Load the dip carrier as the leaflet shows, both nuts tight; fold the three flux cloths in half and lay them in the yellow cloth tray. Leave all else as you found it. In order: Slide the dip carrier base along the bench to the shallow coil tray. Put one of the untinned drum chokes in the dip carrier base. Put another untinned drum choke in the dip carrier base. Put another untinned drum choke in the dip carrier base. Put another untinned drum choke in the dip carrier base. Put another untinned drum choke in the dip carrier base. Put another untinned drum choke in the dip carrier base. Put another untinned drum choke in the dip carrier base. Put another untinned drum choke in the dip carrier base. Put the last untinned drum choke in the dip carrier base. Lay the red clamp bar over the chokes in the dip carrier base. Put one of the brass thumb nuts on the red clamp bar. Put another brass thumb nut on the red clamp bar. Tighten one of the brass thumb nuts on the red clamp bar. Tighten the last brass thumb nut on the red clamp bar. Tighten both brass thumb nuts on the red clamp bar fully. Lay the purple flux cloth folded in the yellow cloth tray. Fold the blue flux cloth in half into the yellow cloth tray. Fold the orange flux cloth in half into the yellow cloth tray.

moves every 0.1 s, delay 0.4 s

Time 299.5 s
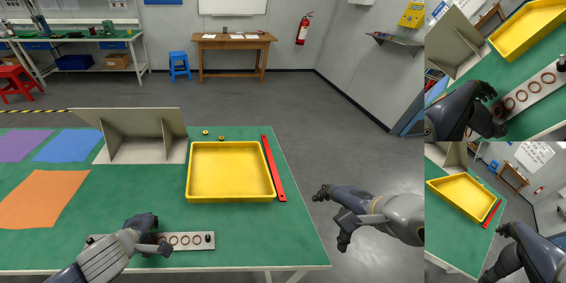C540 R567603304500600500500500600096t515488623i521606624m504606625r487607622l472604602e613601239 L452643309500600502503502400065t515494625i521414625m504413625r487413622l473414610e388608238 E500540

L500504499
L500503500
L500503500
L500504499
L499504499
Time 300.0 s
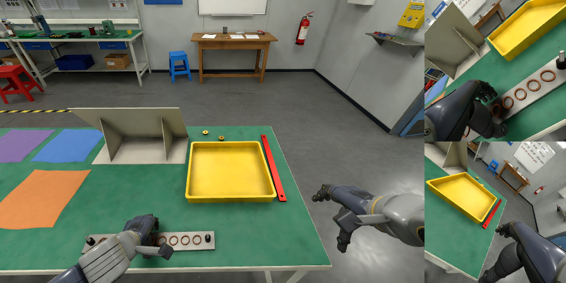C540 R567603304500600500500500600096t515488623i521606624m504606625r487607622l472604602e613601239 L452646309500600502503502400065t515494625i521414625m504413625r487413622l473414610e388608237 E500540

L500500499
hold
Lt500499499
hold
hold
